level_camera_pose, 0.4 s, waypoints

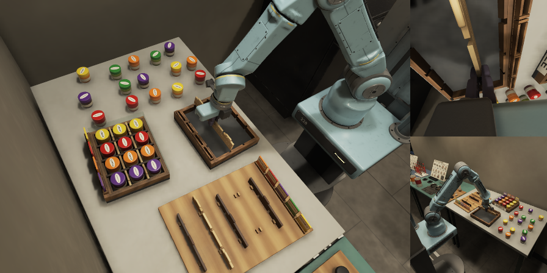R 100 788 575, -12 99 -7, -83 -14 -54, 5. Base. Camera 861, 8 84 54, 100 -9 0
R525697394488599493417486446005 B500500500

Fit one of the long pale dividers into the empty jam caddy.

R525701394488599492417486447000
